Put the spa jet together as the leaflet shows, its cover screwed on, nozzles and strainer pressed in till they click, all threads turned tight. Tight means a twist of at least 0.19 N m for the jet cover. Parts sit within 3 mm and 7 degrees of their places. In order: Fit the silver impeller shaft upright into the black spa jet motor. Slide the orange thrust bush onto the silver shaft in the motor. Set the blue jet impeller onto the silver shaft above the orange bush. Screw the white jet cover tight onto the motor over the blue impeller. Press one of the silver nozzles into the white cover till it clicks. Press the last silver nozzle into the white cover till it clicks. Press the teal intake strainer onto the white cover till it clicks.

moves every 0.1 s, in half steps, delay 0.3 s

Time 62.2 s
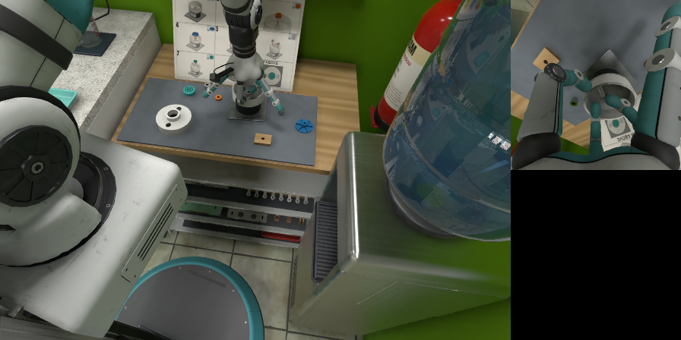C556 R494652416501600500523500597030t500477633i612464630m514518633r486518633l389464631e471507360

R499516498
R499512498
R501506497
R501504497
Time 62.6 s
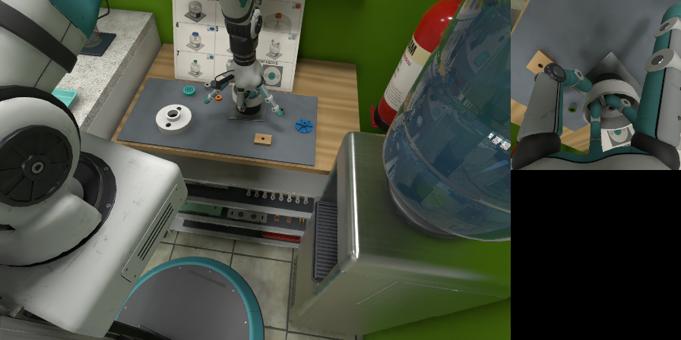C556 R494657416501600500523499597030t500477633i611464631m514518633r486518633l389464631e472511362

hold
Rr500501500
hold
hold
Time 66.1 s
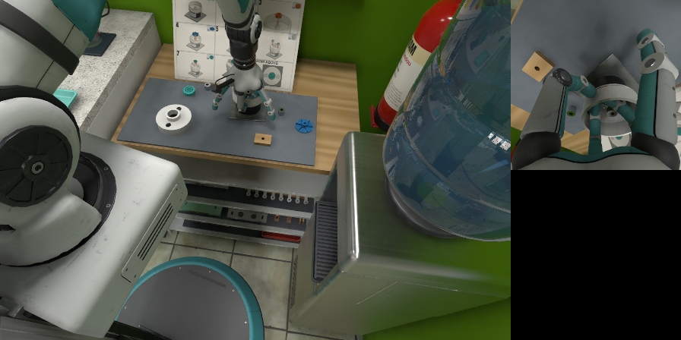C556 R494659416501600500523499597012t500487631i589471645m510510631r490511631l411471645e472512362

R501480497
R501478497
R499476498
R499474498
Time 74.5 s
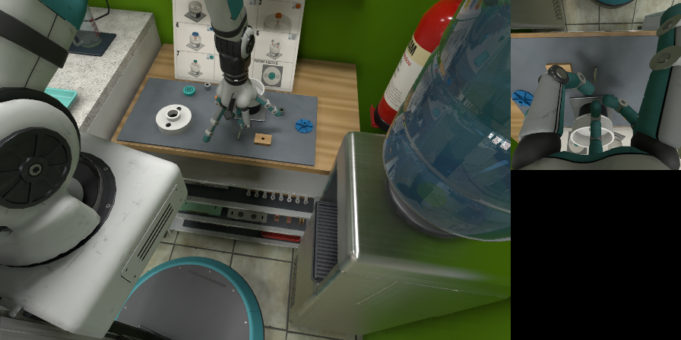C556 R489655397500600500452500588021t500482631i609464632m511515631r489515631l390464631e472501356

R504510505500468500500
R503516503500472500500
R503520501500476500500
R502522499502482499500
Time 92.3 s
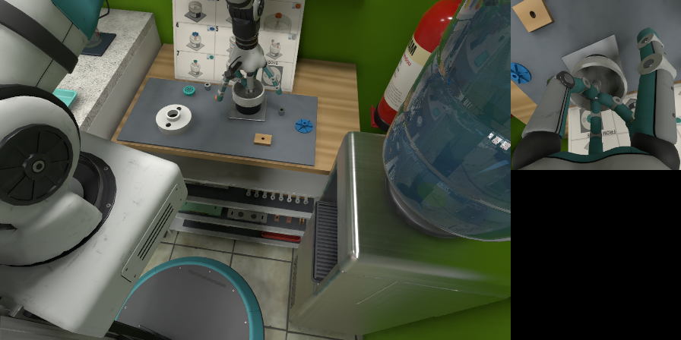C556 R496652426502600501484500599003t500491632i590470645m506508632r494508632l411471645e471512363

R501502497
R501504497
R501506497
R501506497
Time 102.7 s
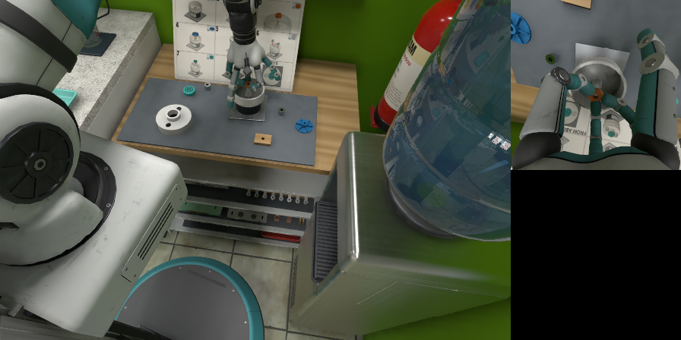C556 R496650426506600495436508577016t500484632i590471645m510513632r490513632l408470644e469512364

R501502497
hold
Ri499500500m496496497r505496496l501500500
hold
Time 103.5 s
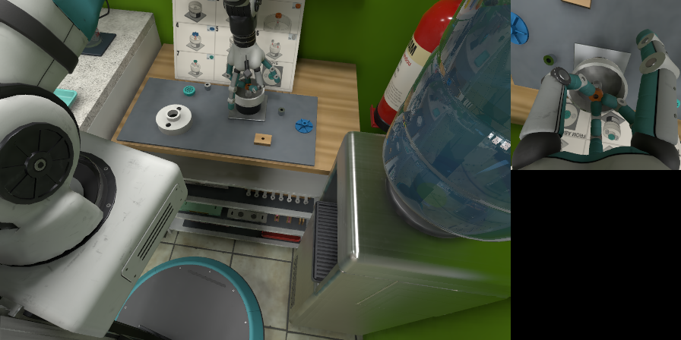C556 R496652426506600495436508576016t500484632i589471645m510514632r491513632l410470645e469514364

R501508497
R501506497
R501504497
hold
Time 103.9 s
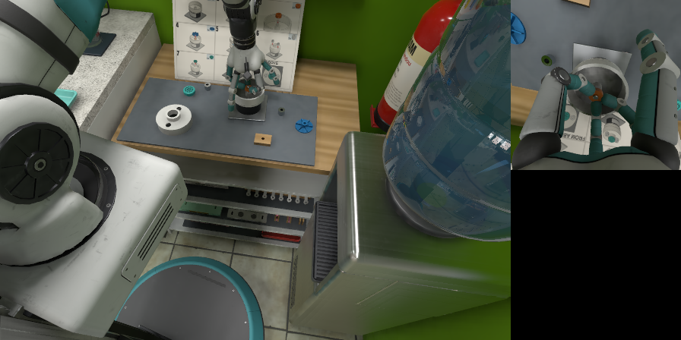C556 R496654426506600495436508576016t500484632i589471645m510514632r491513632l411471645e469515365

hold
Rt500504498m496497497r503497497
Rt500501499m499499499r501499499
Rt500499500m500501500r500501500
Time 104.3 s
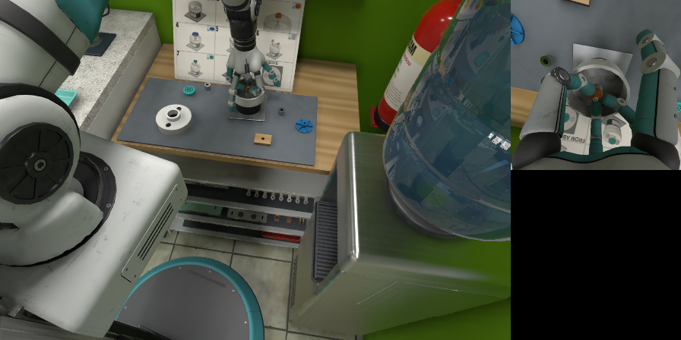C556 R496654426506600495436508577016t500484632i589471645m510514632r491513632l411471645e470516365

Rm501501500r500501500
Rt500499500r499501500
Rt500498500m501502500r499501500
Rt500497500i502499499m503503501r498502500l498499499
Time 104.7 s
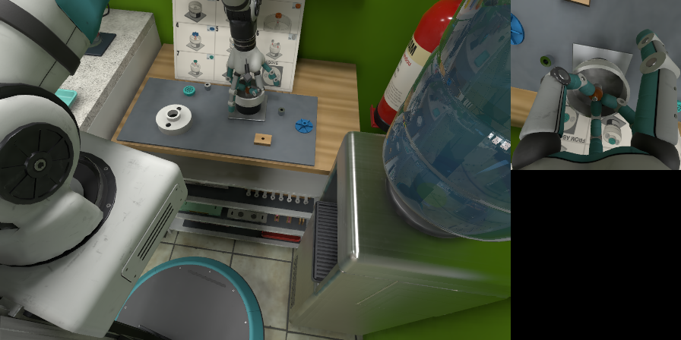C556 R496654426506600495436508576017t500484632i589471645m509514632r491514632l411471645e470516365

Rm503504501r498503500
hold
Rm503504502r498503501
Rm503504502
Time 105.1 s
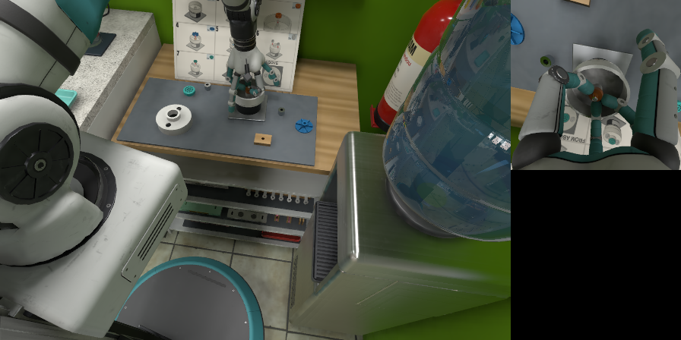C556 R496654426506600495436508576020t500481632i589471645m510514631r490515632l410471645e470516365

hold
Rm503504502r498503502
Rm504504503
hold
R497498499t500498500m505506503r496504502
R497488499t500497500i510497495m506508503r495506502l490497494
R498476501t500497500i516495491m506508503r494506502l487496492
R503468497i515495490r497502501l483495489
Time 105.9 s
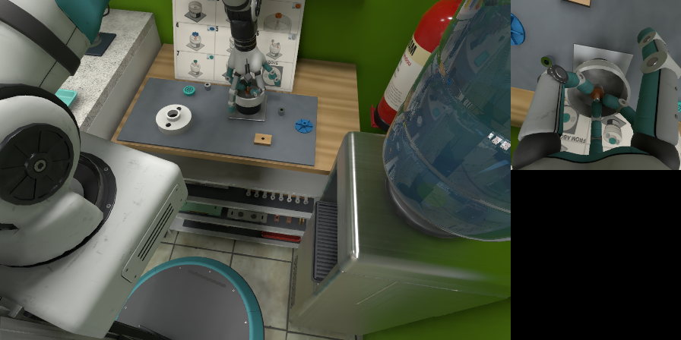C556 R496654426506600495436508577023t500480632i590470644m511516631r489516631l409470645e470516365

R516466490500498500500i511497492m499499499r501499499l487496490
R538476482503494501500i507498494m497496498r502498499l491497493
R557490471503494503500i507498493r502498499
R575500462501494504500i504499496l496499496
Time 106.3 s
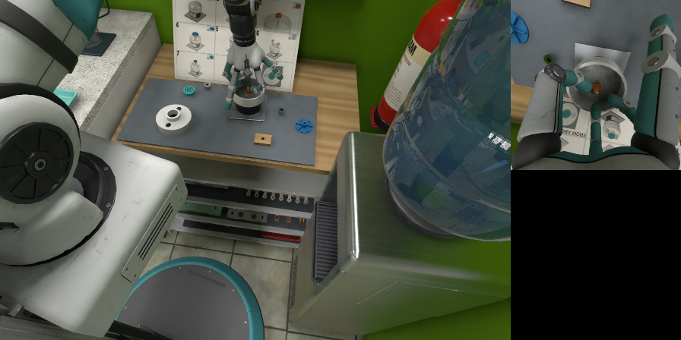C556 R496650426506600495436508576036t500477632i605465636m517523634r484521634l397467637e469513364

R585506458501492504500i503499497l497499497
R589512457503492503500i502499498l497499497
R587516458503492503500
R582518457501492504500i504499496
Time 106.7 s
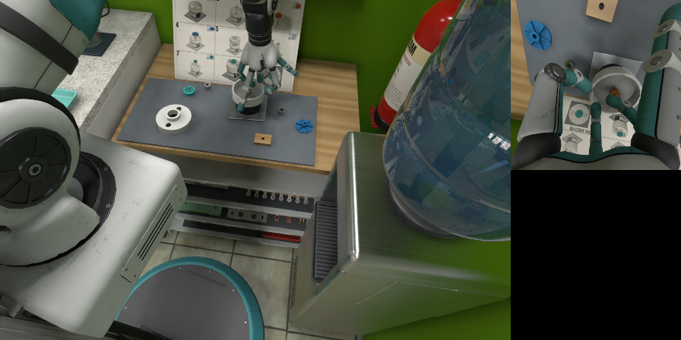C556 R508647421505600497433506574031t500477632i610464632m514519633r486519633l390464632e476510360

R577522459501492502500l497499497
R567524467503494501500
R552526473503494501500
R536526481
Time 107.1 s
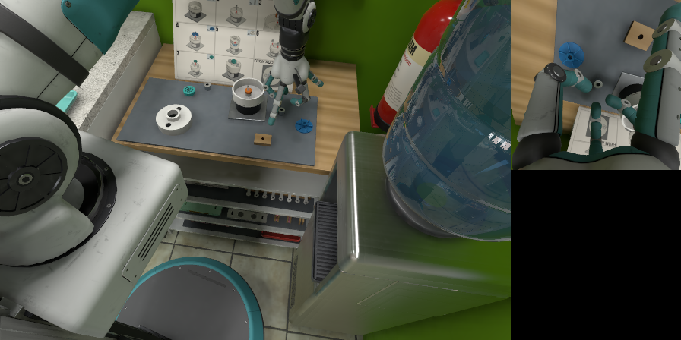C556 R529652411501600499427502569031t500477632i610464632m514519632r486519632l389464631e490515354

R521524488500496500500
R511518494
R501514497
R497508499
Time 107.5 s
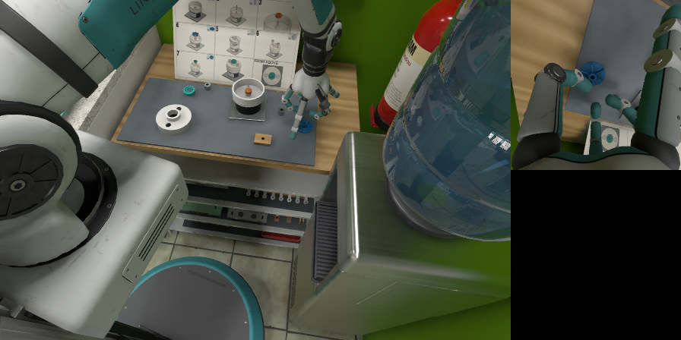C556 R540658406500600500425500566031t500477632i611464631m514519632r486519632l388464630e496521352

hold
R499500498
hold
hold
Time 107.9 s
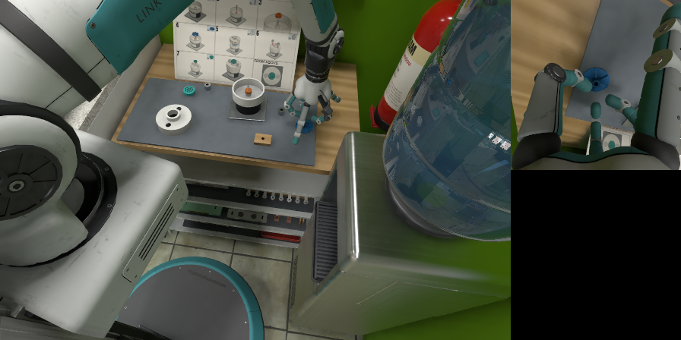C556 R540661406500600500424500565031t500477632i611464631m514519632r486519632l388464630e496523353

hold
hold
hold
R497498499
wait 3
R498506501
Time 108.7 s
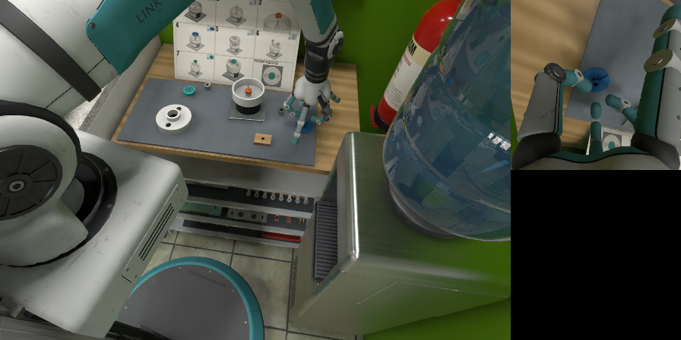C556 R540661406500600500424500565031t500477632i611464631m514519632r486519632l388464630e496523353

R499514503
R499522503
R499524503
R497526499
R499522498
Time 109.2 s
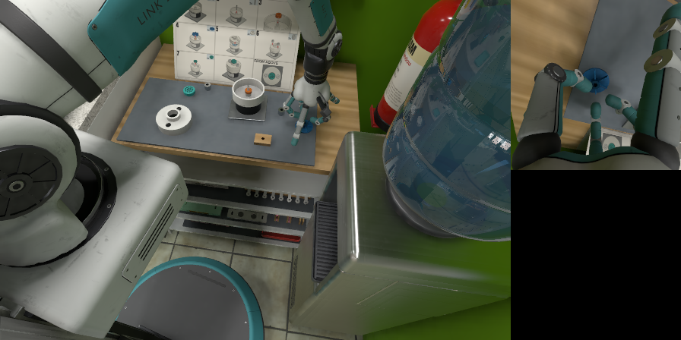C556 R540663406500600500424500565031t500477632i611464631m514519632r486519632l388464630e496525353

R499518498
R499510498
R499504498
hold
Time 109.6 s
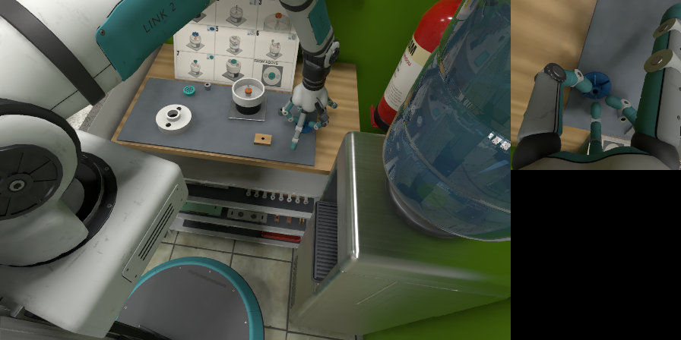C556 R540669407500600500424500565031t500477632i611464631m514519632r486519632l388464630e497530354

hold
Rt500501500i502499498m499499500r501499500l499499499
Rt500504500m497496500r503496500
hold
Rt500504500m497496500r503496500l499500499
Rt500504500m497496500r503496500
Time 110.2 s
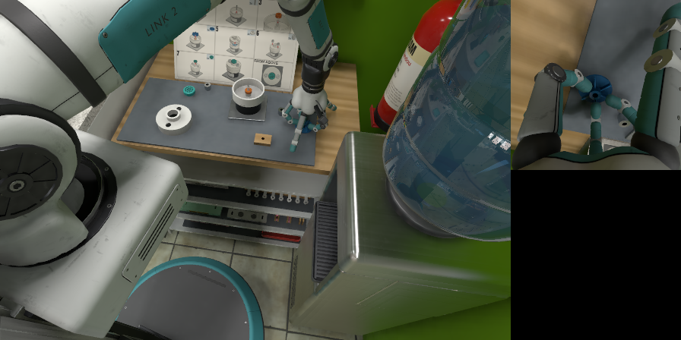C556 R540670407500600500424500565030t500478632i611464631m513519632r487519632l388464630e497531355

Rt500504500m497496500r503496500
Rt500504500m497496500r503496500
Rt500504500m497496500r503496500
Rt500499500m497496500r500500501
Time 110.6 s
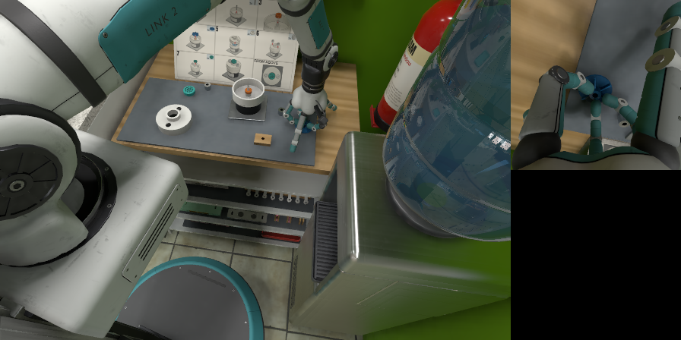C556 R540670407500600500424500565019t500482632i612464630m510514633r490514632l388464630e497531355

Rt500501498i501500499m499499498r501499498
Rt500503497i499500501m498498497r502497497l501500500
Ri498501502l502501502
Ri497501503l503501502
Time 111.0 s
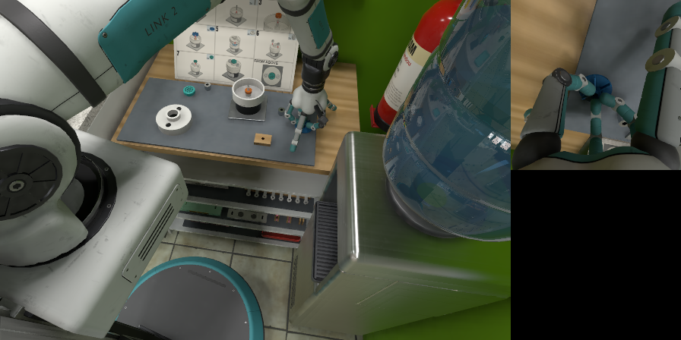C556 R540670407500600500424500565012t500485633i612464630m508511633r492511633l389464631e497531355

Rt500503499i496501503l501501501
Rl501500501
R499496498i498501502l504501503
R499486498i496501503l503501502
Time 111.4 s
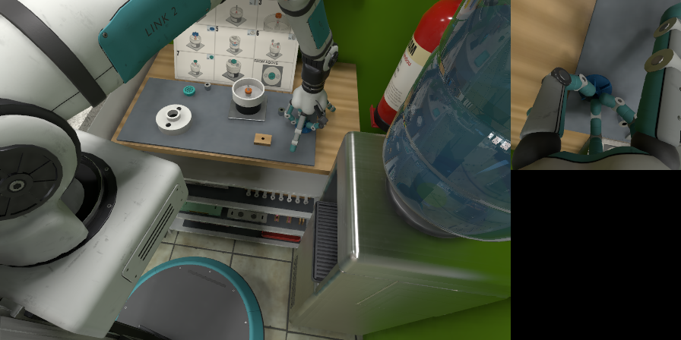C556 R540670407500600500424500565012t500485632i609465633m508511632r492511632l393465634e497531355

R497472499501498502500i497501502l501500501
R487456505501490502500t500503498i499500501m498497498l502501501
R471446513500480500500t500504498i498501501r502497498l503501502
R451440522500472500500t500505497i497501502r503496497l502501502
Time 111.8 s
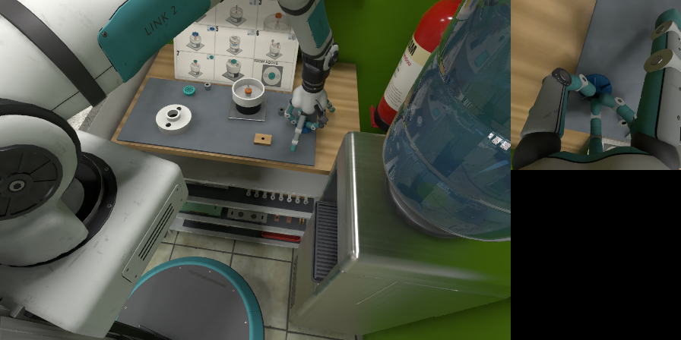C556 R540669407500600500424500565012t500485632i606466635m508511632r492511632l396466637e497530354

R434438528500470500500m497496497l504501503
R425442534500468500500t500506495i496502503r504495496
R421448535500466500500t500507495i495502503m497495496l501500501
R418454537500466500500i495502503m496494496l501500501
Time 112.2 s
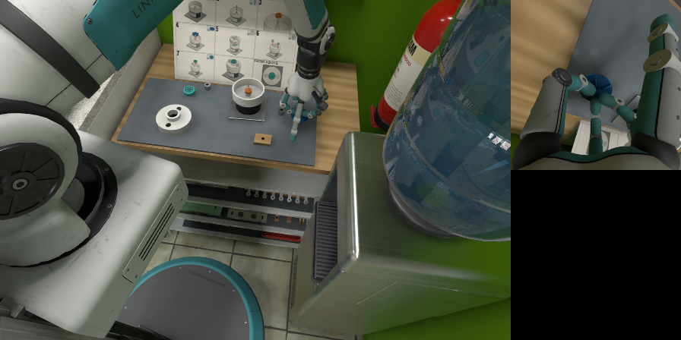C556 R534659410500600500416500554011t500486633i602467638m508511632r492511632l397467638e493520355

R418458537501466502500t500508494i496501502m496494495r505494495
R421466533501468502500i495501503l500501500
R428474531500470500500i495502503
R441484526500472500500
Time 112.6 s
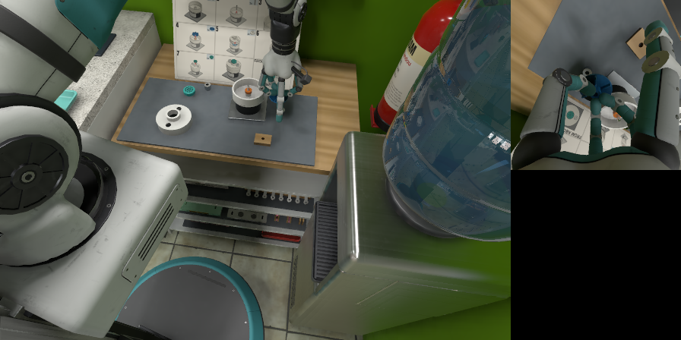C556 R516647418501600500405501531011t500486633i597469641m508511633r492511632l399467639e482510357

R456494518501476502500
R472504510501482502500
R485512505500488500500i498500500l498499498
R494512502500494500500
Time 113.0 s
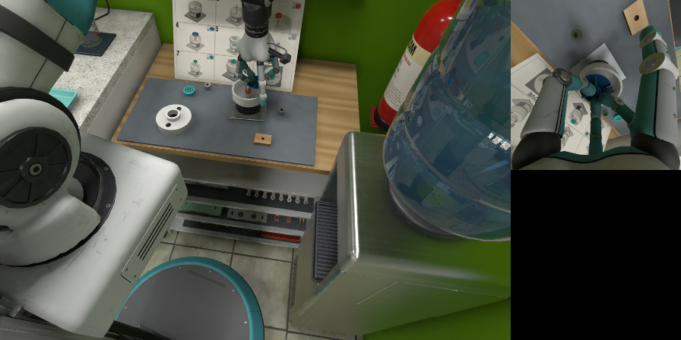C556 R500642425501600500400501507011t500486633i592470644m507511633r492511633l402469642e472506359

R499510498501498502500
R501508497
R501504497
hold
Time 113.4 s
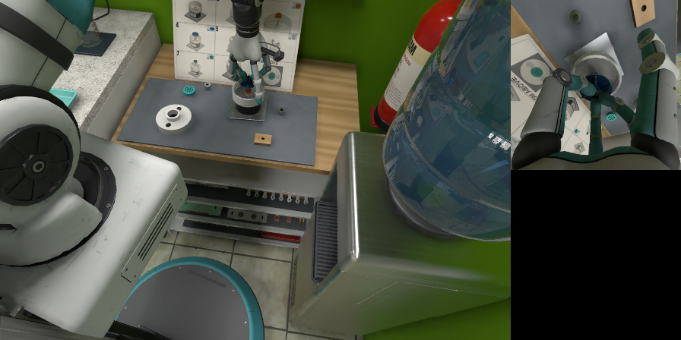C556 R496644427500600500400500497011t500486633i590471645m507511633r492511633l404469643e470507361

hold
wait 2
R503498497
hold
hold
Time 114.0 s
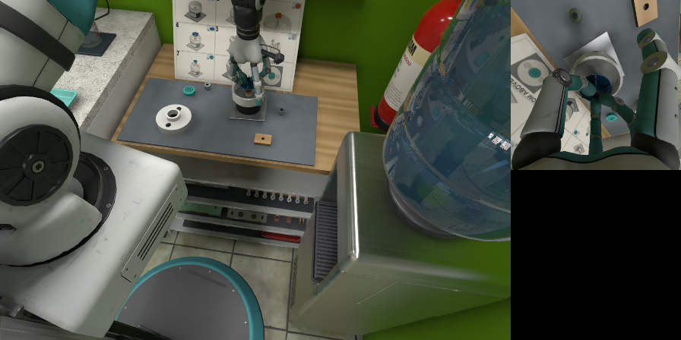C556 R496645427500600500400500497011t500486633i590471644m507511633r492511633l405470643e471508361

hold
R501500496503500497500
R500504494506500493500
R501504496
R501504497
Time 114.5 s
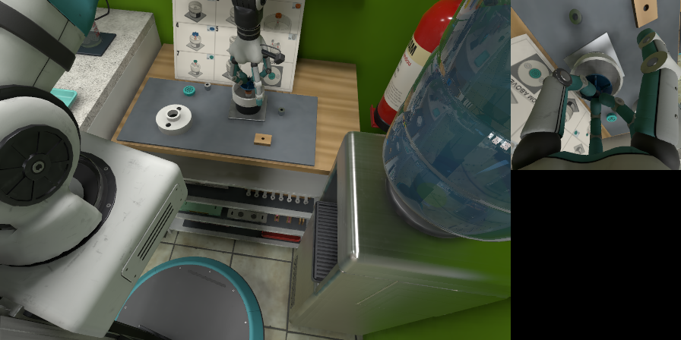C556 R496645427500600500400500497011t500486633i590471644m507511633r492511633l405470643e471508361

R501504497
R501506497
R501506497
R501504497
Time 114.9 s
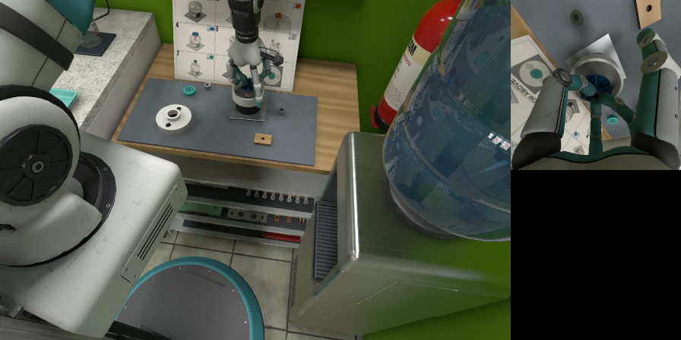C556 R496647426502600503400502497011t500486633i590471644m507511633r492511633l405470643e470508361

hold
hold
R499500498
R499496496
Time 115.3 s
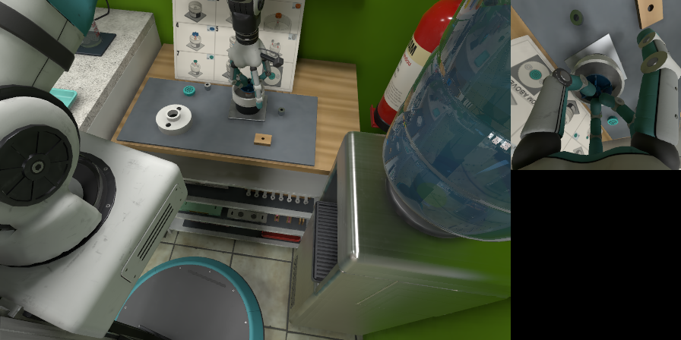C556 R496647426502600503400503497011t500486633i590471644m508511632r492511632l405470643e471508361

R501492496
R501490497
R501490497
R501492497
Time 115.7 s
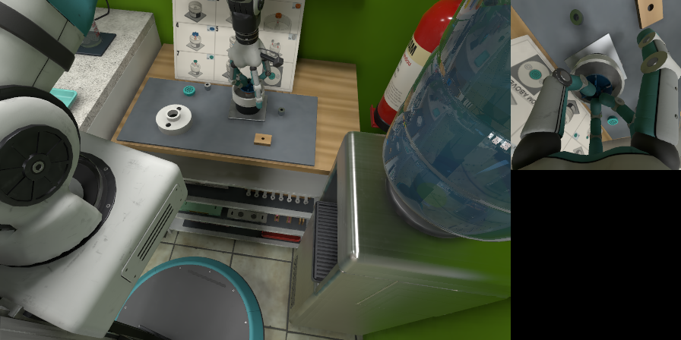C556 R496647426502600503400502497011t500486633i590471644m508511632r492511632l405470643e470508361

R501494497
hold
R499496498
hold
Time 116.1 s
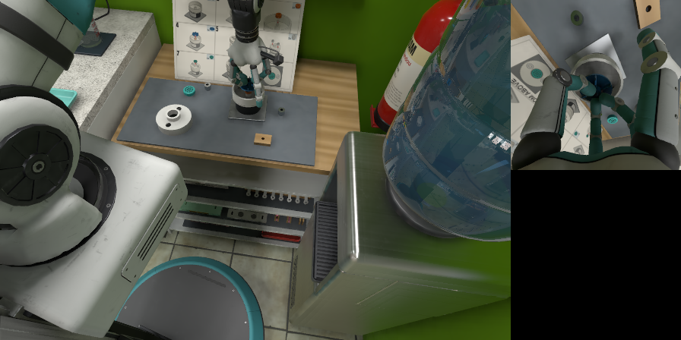C556 R496646426502600503400502497011t500486633i590471644m508511632r492511632l405470643e470507361

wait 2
R499500498501500497500
R497504499501500496500
R497504499
R499504498
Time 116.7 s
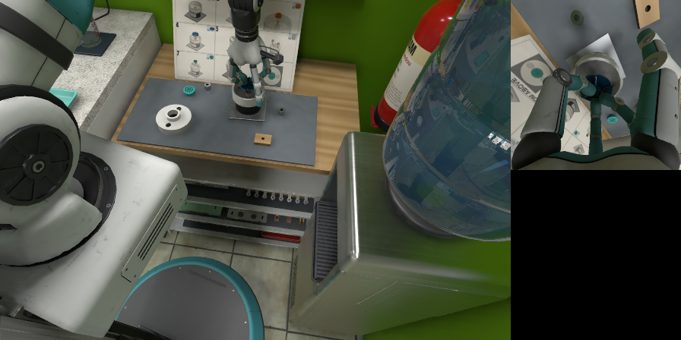C556 R496645426502600503400502497011t500486633i590471644m508511632r492511632l405470643e470507361

R501504497
R501502496
R501500496
R503500497
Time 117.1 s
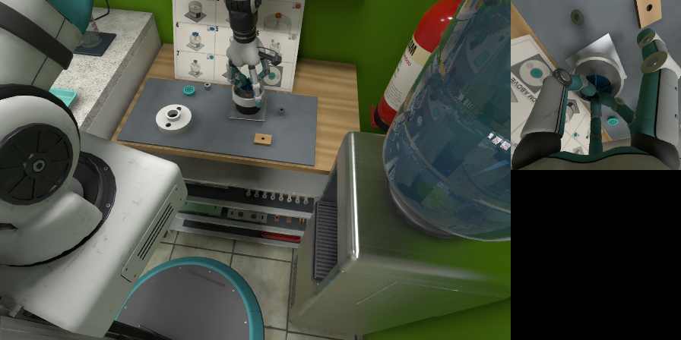C556 R495647427504600503400504497011t500486633i590471644m508511632r492511632l405470643e469507361

R504500499
R503498501
R500500500
R497500499
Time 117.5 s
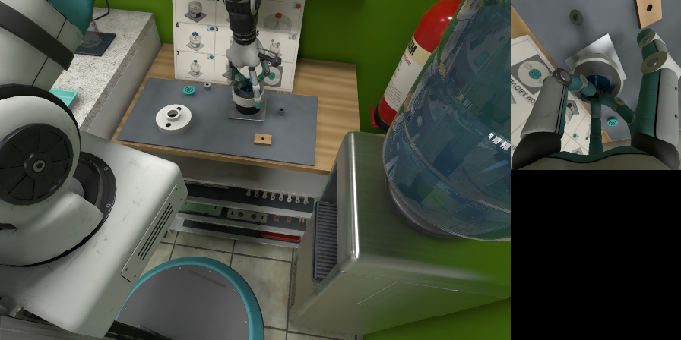C556 R496647426504600503400504497011t500486633i590471644m508511632r492511632l405470643e470508361

R499498496
hold
R502498495t500509493i499500501m497494496
hold
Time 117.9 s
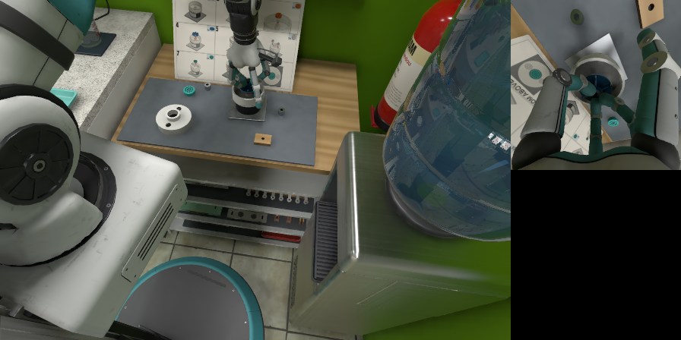C556 R495648427504600503400504497011t500486633i590471644m508511632r492511633l405470643e470508362

R501500497
R500502500
hold
hold
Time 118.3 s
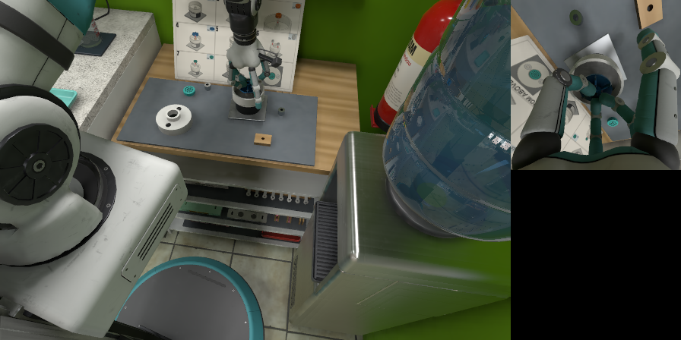C556 R496648426504600503400504497011t500486633i589471645m508511633r492511633l405470643e470508361

R501498497
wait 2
R501502497
R501506497
R501508497
R501508497
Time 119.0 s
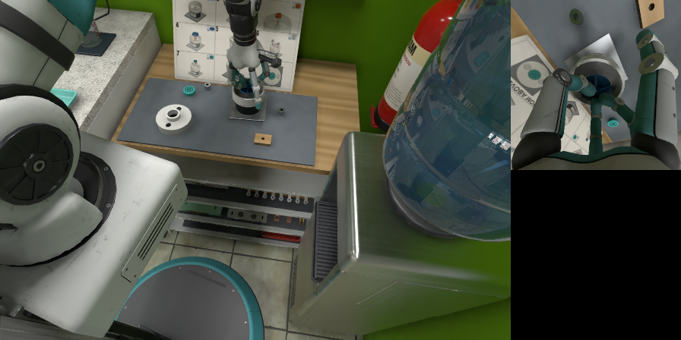C556 R496648427504600503400504497011t500486632i589471645m508511633r492511633l405470643e470509362

hold
R499502498
hold
hold
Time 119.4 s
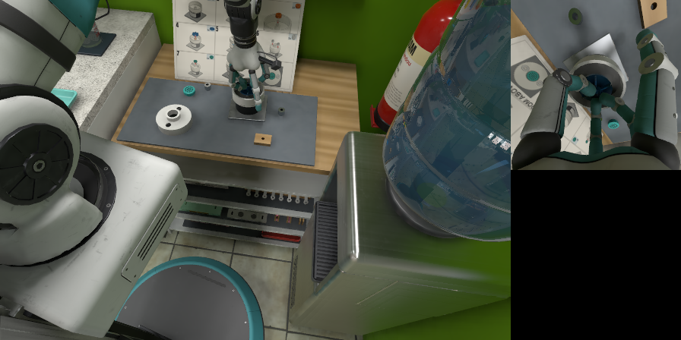C556 R496651427504600503400504497011t500486632i589471645m508511633r492511633l405470643e470510362

hold
Rt500505496m498496497r503496497l497499498
Rt500501499m500499499r501499499l499500500
Rt500499500m500501500r500501500
Rm501501500r499501500
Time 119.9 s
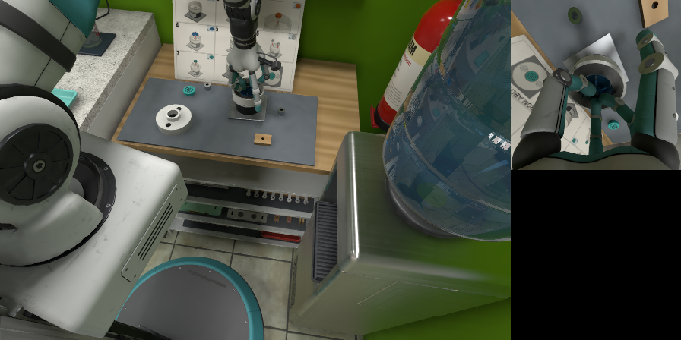C556 R495651427504600503400504497011t500486632i589471645m508511633r492511633l405470643e470510363

Rt500498500
Rm501502500r499502500l501500500
R501498497t500496500i510497495m503504500r497504500l493497495
Rt500496500i515495491m503504500r497504500l489496492
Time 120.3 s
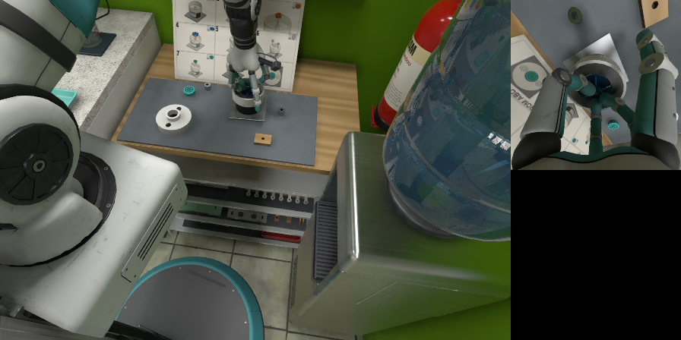C556 R495651427504600503400504497013t500485633i589471645m508511633r492512633l405470643e470510363

Ri518494488l486495489
hold
Ri510497492l493497494
Rl495498496
